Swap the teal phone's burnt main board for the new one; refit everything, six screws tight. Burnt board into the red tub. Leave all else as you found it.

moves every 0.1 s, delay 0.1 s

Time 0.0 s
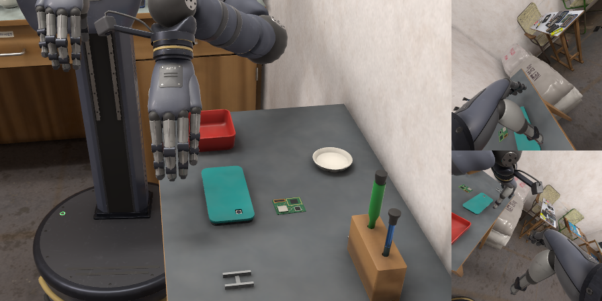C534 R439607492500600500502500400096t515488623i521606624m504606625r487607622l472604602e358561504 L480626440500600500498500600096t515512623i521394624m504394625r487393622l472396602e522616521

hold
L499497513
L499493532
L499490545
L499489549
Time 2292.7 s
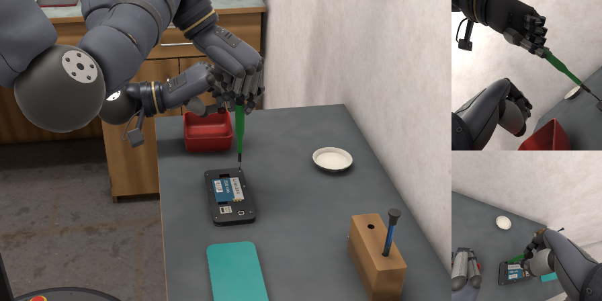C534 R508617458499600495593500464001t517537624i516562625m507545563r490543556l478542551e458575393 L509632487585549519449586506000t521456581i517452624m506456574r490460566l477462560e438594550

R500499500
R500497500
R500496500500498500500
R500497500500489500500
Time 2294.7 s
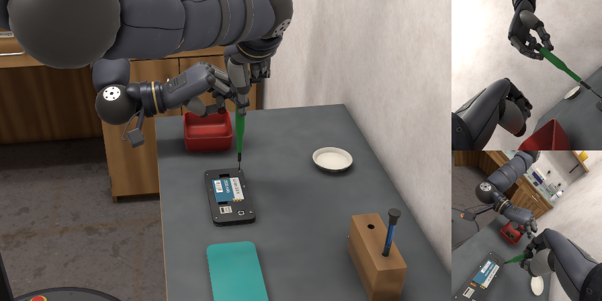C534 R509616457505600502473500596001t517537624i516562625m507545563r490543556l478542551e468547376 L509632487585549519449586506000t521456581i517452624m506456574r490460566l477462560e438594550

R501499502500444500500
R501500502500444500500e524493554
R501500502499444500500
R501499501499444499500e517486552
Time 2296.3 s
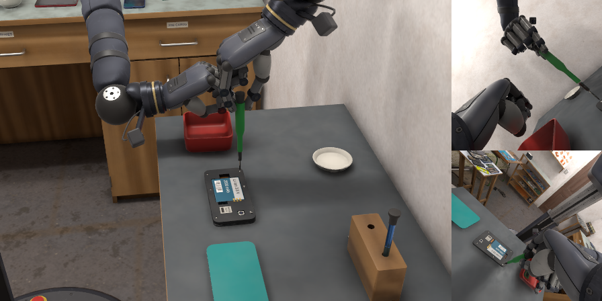C534 R509616458496600505403498476001t516537624i516562625m507545563r490543556l478542551e483544414 L509632487585549519449586506000t521456581i517452624m506456574r490460566l477462560e438595550

hold
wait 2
R499501500
hold
R499501500
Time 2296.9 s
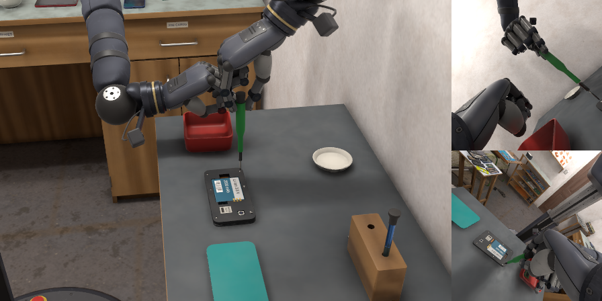C534 R510617458496600505403498476001t516537624i516562625m507545563r490543556l478542551e483544414 L509632487585549519449586506000t521456581i517452624m506456574r490460566l477462560e438595550

hold
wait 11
R500499501
hold
hold
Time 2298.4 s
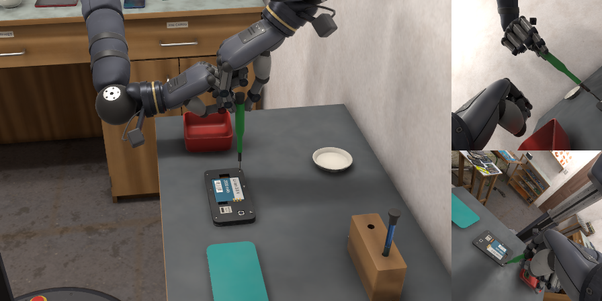C534 R509617459496600505403498476001t516537624i516562625m507545563r490543556l478542551e483544414 L509632487585549519449586506000t521456581i517452624m506456574r490460566l477462560e438595550

R500500500
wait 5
R500502500
R500503499
hold
hold
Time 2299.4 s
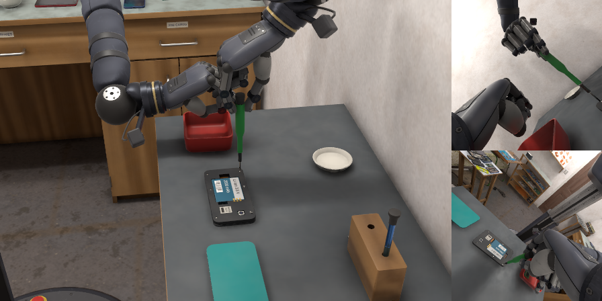C534 R510617458496600505403498476001t516537624i516562625m507545563r490543556l478542551e483544414 L509632487585549519449586506000t521456581i517452624m506456574r490460566l477462560e438594550

hold
R500500500
R500498500
hold
hold
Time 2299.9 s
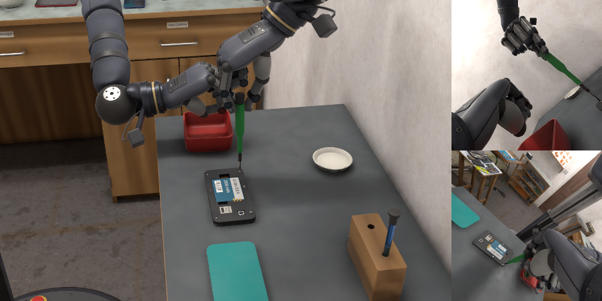C534 R510617458496600505403498476001t516537624i516562625m507545563r490543556l478542551e483544414 L509632487585549519449586506000t521456581i517452624m506456574r490460566l477462560e438595550

hold
R500501500
R500502500
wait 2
R500499499
R500498499
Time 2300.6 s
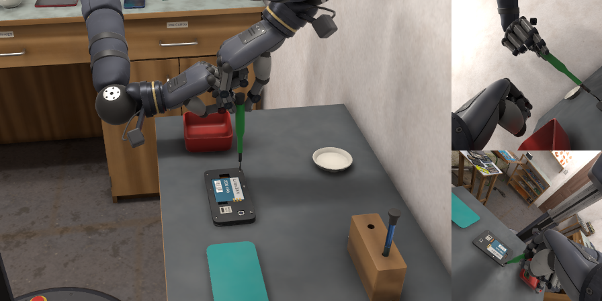C534 R510617458496600505403498476001t516537624i516562625m507545563r490543556l478542551e483544414 L509632487585549519449586506000t521456581i517452624m506456574r490460566l477462560e438595550

R500498500
hold
hold
R499500500
hold
